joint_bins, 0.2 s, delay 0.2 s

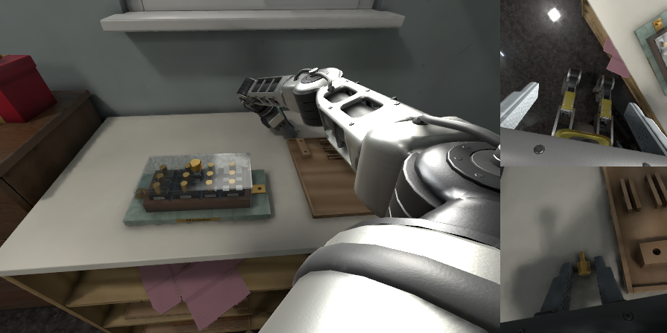R joints 80 45 -108 33 -114 91 120, 443 -624 17, -41 -57 -71, -81 59 -1, 28. L joints 148 26 -110 91 140 -99 59, 360 99 379, 0 0 -100, 0 -100 0, 110. Torso joints 297. Base. Head -46 42. Camera 98 -60 427, 52 -53 -67, -72 -70 0

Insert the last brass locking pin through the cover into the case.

128 128 128 128 128 128 128 1 128 128 128 128 128 128 128 255 128 128 128 128 128 128
